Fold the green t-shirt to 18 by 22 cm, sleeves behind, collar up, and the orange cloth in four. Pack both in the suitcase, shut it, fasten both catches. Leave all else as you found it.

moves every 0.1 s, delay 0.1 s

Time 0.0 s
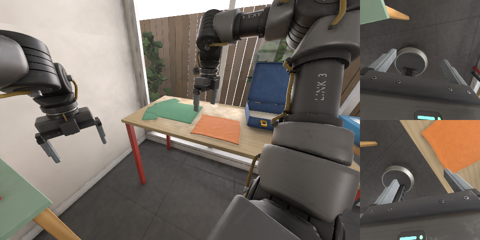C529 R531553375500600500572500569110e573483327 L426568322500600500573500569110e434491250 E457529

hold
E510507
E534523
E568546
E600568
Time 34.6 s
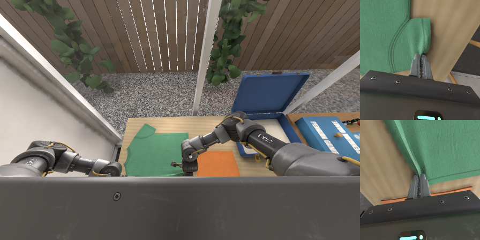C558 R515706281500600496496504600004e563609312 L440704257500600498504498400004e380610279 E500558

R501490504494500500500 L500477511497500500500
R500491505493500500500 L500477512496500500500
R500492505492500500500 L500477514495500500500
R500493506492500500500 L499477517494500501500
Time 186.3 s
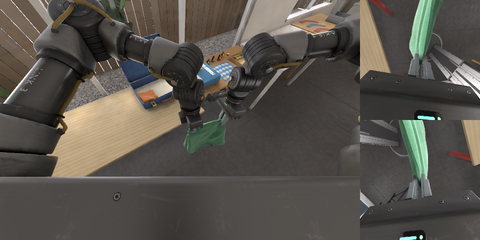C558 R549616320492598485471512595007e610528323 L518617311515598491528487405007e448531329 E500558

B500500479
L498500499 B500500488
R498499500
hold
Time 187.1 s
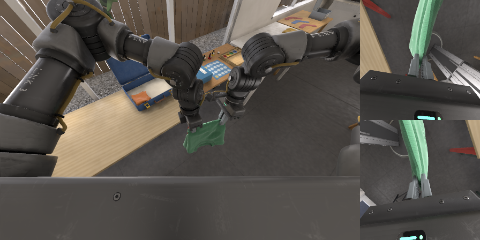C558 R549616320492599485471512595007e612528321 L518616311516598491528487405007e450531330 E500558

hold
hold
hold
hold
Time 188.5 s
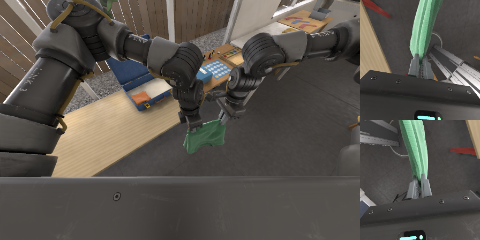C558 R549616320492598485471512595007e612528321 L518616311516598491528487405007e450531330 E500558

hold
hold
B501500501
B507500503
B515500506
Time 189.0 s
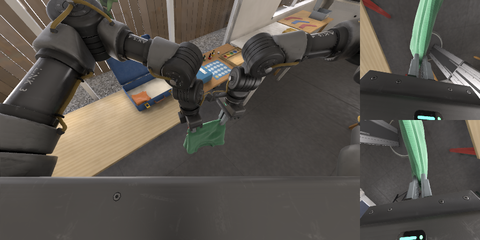C558 R549616320492599485471512595007e612528321 L518616311516598491528487405007e450531330 E500558

B524500510
B531500514
B539501518
B546501521
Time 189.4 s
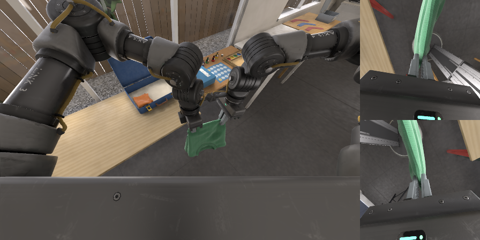C558 R549616320492599485471512595007e611528321 L518616311515598491528487405007e450531330 E500558

B553501523
B557501524
B562502528
B567502529
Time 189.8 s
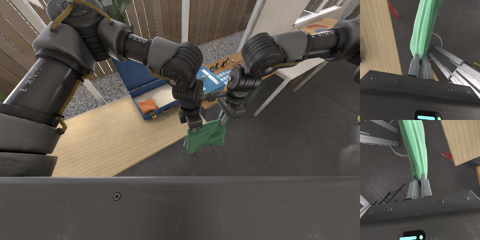C558 R549616320492599485471512595007e613528317 L518616311515598492527487405007e451531328 E500558

R498500502 B569502529
B571502529
B570502530
B572502530
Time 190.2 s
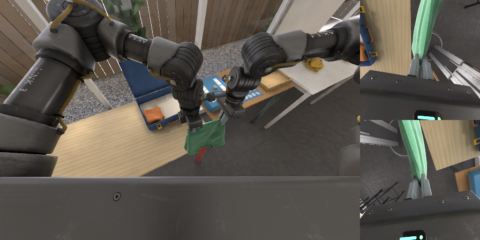C558 R549616320492598485471512595007e611528321 L518616311515598491527487405007e450531330 E500558

B570502530
R500500500 B567502529
B564502528
B560502525
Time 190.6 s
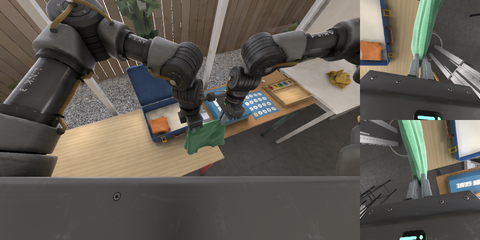C558 R549616320492598485471512595007e611528321 L518616311515598491527487405007e450531330 E500558

B554501522
B548501520
B540501517
B533501514
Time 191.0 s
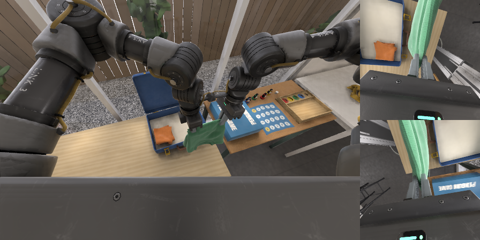C558 R549617320492598484471513595007e612528317 L518617310516598491527487405007e451531327 E500558

B525501510
B517500507
R501499497 B509500503
hold
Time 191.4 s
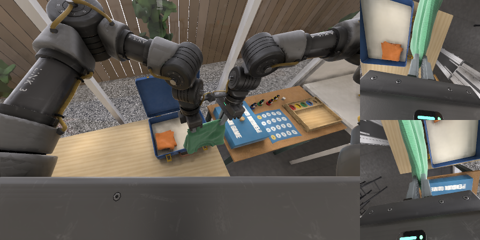C558 R549617320492598484471513595007e612528320 L518617310516598491527487405007e450531329 E500558

hold
hold
hold
hold
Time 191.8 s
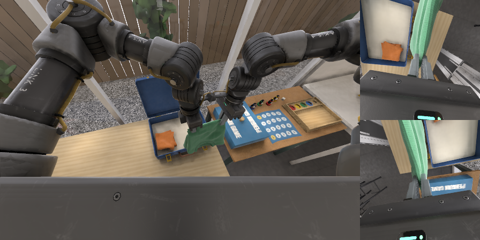C558 R549616320492599485471512595007e612528322 L518616311515598491527487405007e450531331 E500558

hold
hold
hold
hold
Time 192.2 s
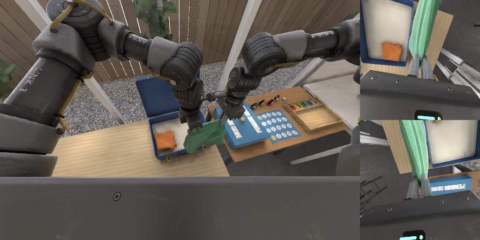C558 R549617320492598485471512595007e612528321 L518616311516598491527487405007e450531330 E500558

hold
hold
hold
hold
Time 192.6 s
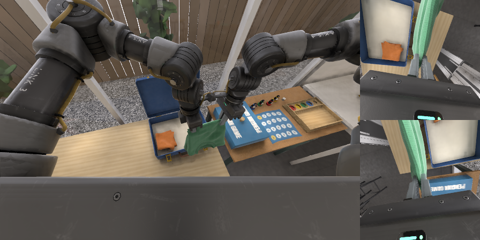C558 R549616320492598485471512595007e612528321 L518616311516598491527487405007e450531330 E500558

hold
hold
hold
hold
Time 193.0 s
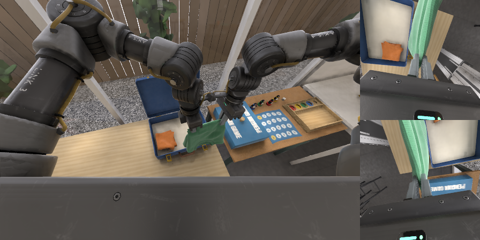C558 R549616320492598485471512595007e612528321 L518616311516598491527487405007e450531330 E500558

hold
hold
hold
hold
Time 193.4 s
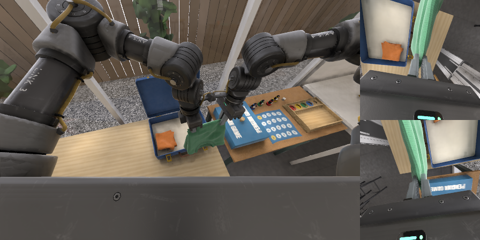C558 R549616320492598485471512595007e612528321 L518616311516598491527487405007e450531330 E500558

hold
hold
R500501500 L500502500
R500506500e500507500 L500506500e500507500
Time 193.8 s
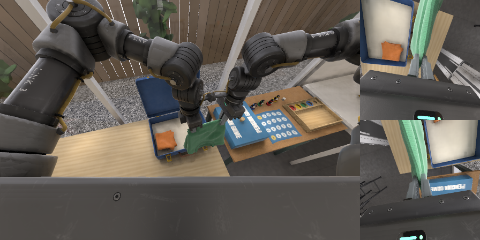C558 R549616320492598485471512595007e612528321 L518616311516598491527487405007e450531330 E500558

R500514500e500514500 L500514500e500514500
R500522500e500522500 L500521500e500521500
R500528500e500526501 L500528500e500526500
R500529500e500528501 L500530500e500529501
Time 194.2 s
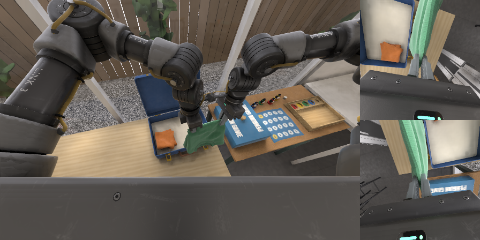C558 R549617320492598485471512595007e612527321 L518617311516598491527487405007e450530330 E500558

R500527500e500526501 L499527500e500527501
R500522500e500522500 L499521500e500522500
R500521499e500521500 L500520499e500520500
R500521499e500522500 L500521499e500521500
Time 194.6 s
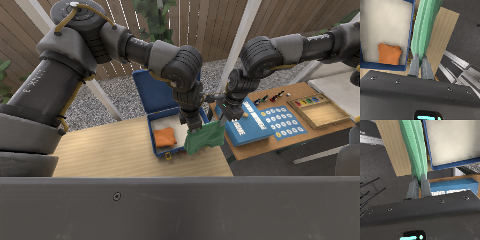C558 R549618320492598485471512595007e612528322 L518618311515598491527487405007e450532330 E500558

R500521500e500522500 L500522499e500522500
R500521500e500521500 L500521500e500521500
R500520500e500520500 L500520500e500520500
R500519500e500519500 L500519500e500519500
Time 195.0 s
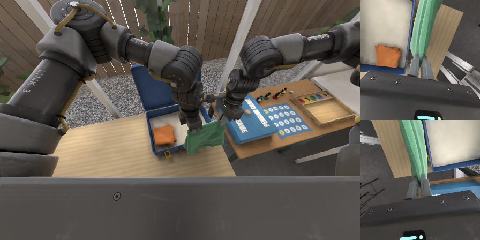C558 R549618320492598485471512595007e612528322 L518618311516598491527487405007e450532330 E500558

R500519500e500520500 L499519500e499519500
R500517500e500518499 L499518500e499518500
R500513500e501514498 L499512500e499514499
hold
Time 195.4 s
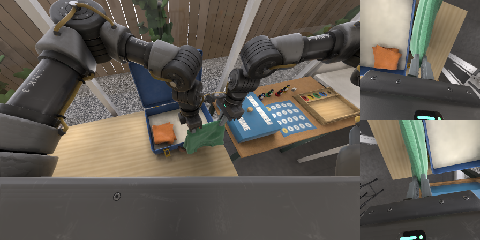C558 R549617320492598485471512595007e612529321 L518617311516598491527487405007e450532330 E500558

L500501499
hold
hold
hold
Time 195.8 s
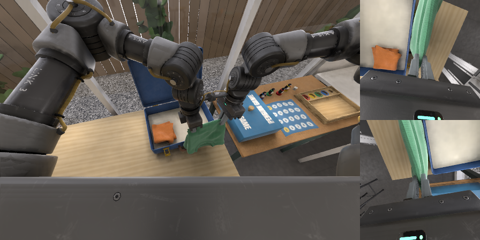C558 R549616320492598485471512595007e612528321 L518616311516598491527487405007e450531330 E500558

R500500500
hold
hold
hold
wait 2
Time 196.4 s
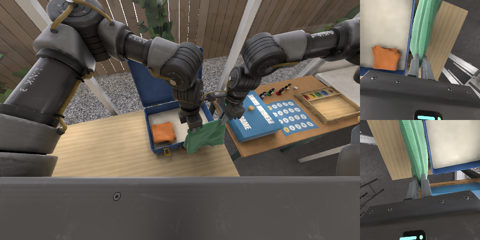C558 R549616320492598485471512595007e612528321 L518616311516598491527487405007e450531330 E500558

hold
hold
hold
hold
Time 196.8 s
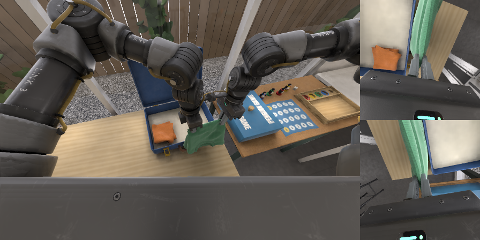C558 R549617320492598485471512595007e612528321 L518616311516598491527487405007e450531330 E500558

hold
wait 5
R499503503 L499503503
R498505506500499500500 L498506507500499501500
R497508509 L496509510
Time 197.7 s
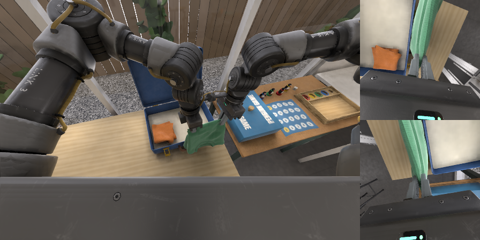C558 R549617321492598485471512595007e612528321 L518617311516598491527487405007e450531330 E500558

R496509511 L496509511
R495511512 L496510513
R495511514 L495510514
R495511516 L494511516
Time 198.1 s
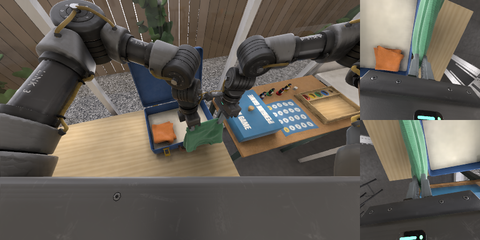C558 R548620324492598484470513595007e609531323 L517620315515599491528487405007e449534331 E500558

R495511518 L494511517
R494511519 L494512519
R494511520 L493512521
R494512522 L493512522
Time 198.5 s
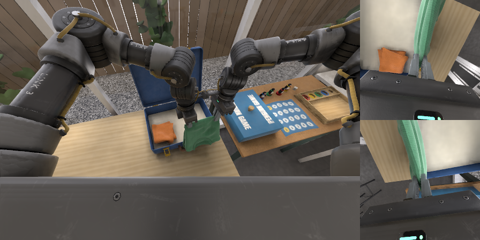C558 R545625331492598484470513595007e606534325 L514625321515599491528487405007e446537331 E500558

R493512522 L493512522
R493513523 L493513522
R493514523 L493513523
R494515523 L493514524
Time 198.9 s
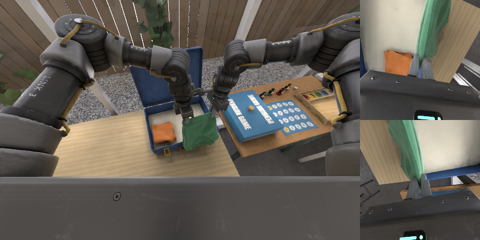C558 R543629339492598484470513595007e600537328 L512629330515599491528487405007e444540332 E500558

R493515524 L492515524e497506501
R493516524 L492516524e498507501
R492517524 L493516524e500508501
R493517524 L493517524e501511501
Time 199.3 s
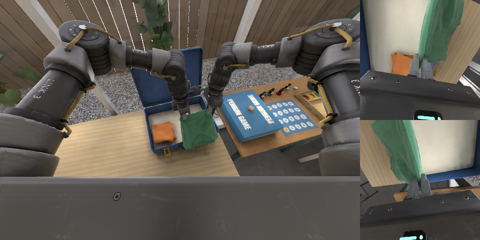C558 R540635348492598484470513595007e594541330 L509635339515599491528487405007e443543332 E500558

R493517523 L493518523501500500500e502512500
R494518522 L493518522e503510500
R494519521 L493519521
R494519521501500500500 L493519521
